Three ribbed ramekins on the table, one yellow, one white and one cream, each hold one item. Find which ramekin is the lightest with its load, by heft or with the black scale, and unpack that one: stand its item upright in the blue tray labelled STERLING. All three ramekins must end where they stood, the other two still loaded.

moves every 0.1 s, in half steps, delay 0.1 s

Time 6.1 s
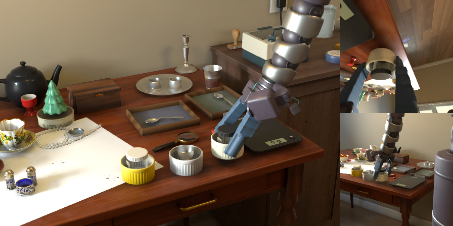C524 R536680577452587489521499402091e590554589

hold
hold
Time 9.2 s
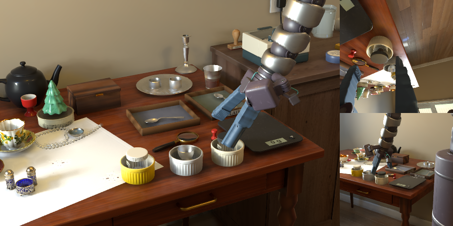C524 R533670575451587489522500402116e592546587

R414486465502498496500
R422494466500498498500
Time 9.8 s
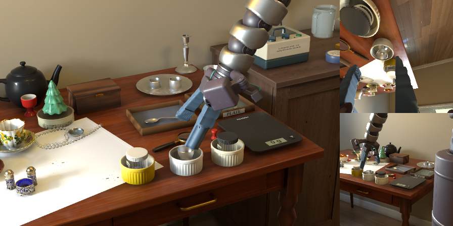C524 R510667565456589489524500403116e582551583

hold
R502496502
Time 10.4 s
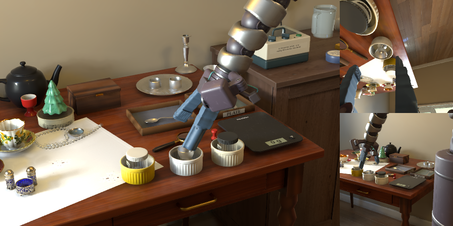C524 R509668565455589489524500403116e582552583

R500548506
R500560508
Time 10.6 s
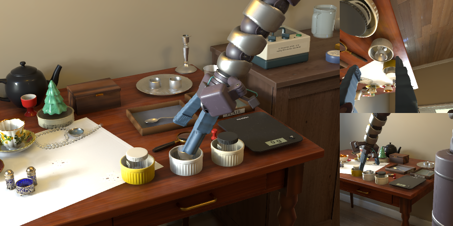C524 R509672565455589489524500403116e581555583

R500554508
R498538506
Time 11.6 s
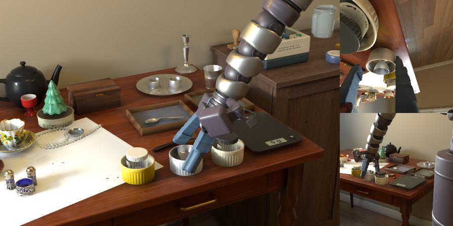C524 R509685567455589489524500403102e578567583

hold
hold
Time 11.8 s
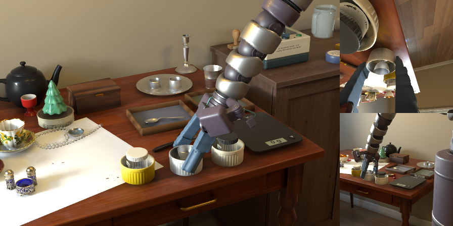C524 R509685567455589489524500403091e578567583

hold
R502488500
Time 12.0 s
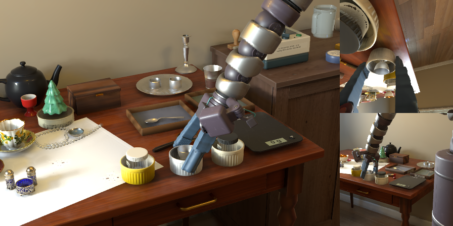C524 R509685567455589489524500403091e578567583

R502482500
R502476500
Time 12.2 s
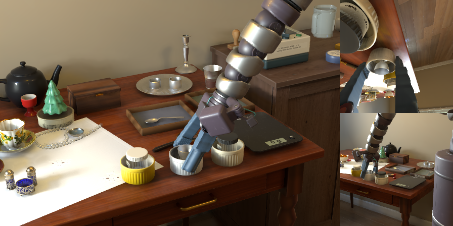C524 R509684567455589489524500403091e578566584

R502476502
R502478502
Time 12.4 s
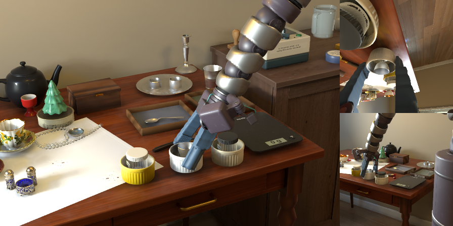C524 R509682566455589489524500403091e579565584

R500484502
R500488500
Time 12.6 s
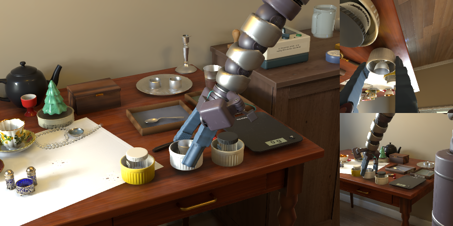C524 R509681567455589489524500403091e579563584

hold
hold
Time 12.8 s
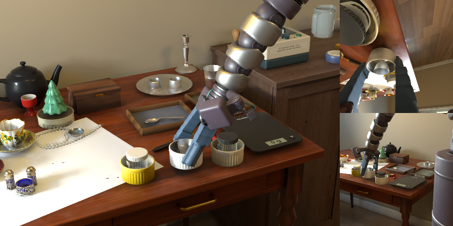C524 R509680567455589489524500403091e579563584

hold
R502494502
hold
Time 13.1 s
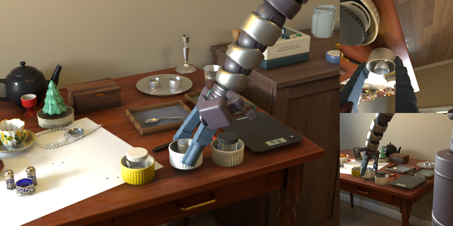C524 R509680567455589489524500403091e579562584

hold
R502494502
hold
hold
hold
R502494502
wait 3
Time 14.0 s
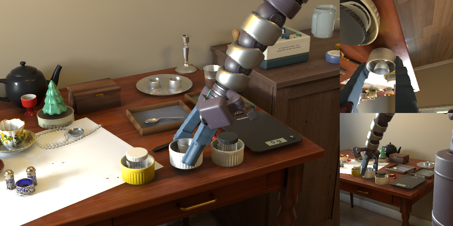C524 R509680567455589489524500403091e579562584

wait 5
R502506502
R502516504
R500518504
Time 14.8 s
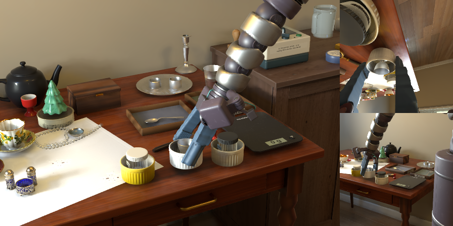C524 R509681567455589489524500403091e579563584

R502514504
R504508502
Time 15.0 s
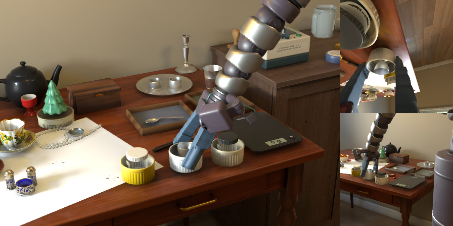C524 R508683567455589489524500403091e578565584

R502502502500500500525
hold
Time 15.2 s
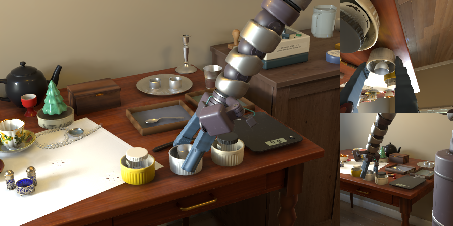C524 R509685567455589489524500403091e578567584

hold
hold
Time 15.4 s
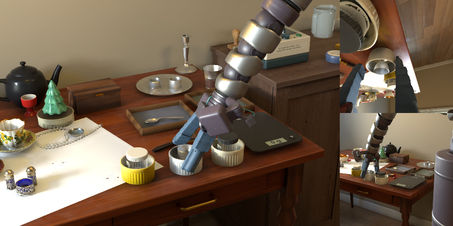C524 R508685567455589489524500403113e578567584

hold
hold
R504478496
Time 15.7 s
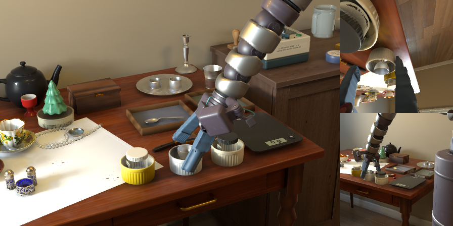C524 R508685567455589489524500403116e578567584

R504458492
R498436492
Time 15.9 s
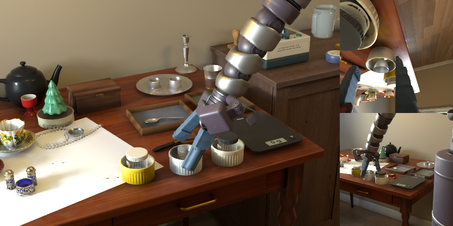C524 R509682566455589489524500403116e578565584

R486424493
R457432484498500504500
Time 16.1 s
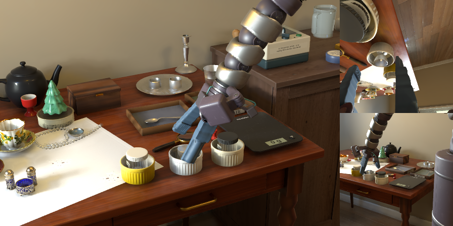C524 R508675566455589489524500403116e579560584

R431454478498500508500
R414478471498498508500
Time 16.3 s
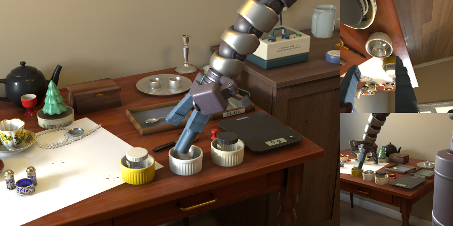C524 R502669564454588489523500403116e579556583

R404484467497498510500
R416494473497500510500
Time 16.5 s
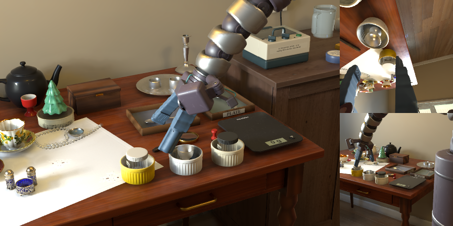C524 R492667560452587488524500403116e576560581

R429494478
R453496485498500506500
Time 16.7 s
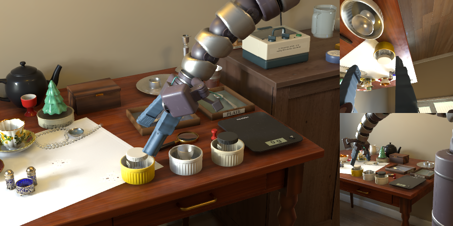C524 R483667557450586487524500403116e573567580

R476496493
R490494499
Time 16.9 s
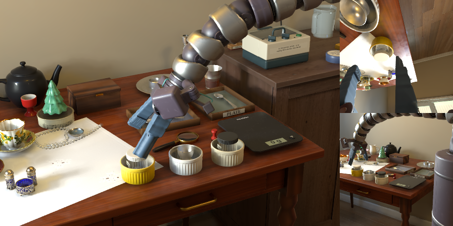C524 R478667555449585487524499403116e571574579

hold
hold
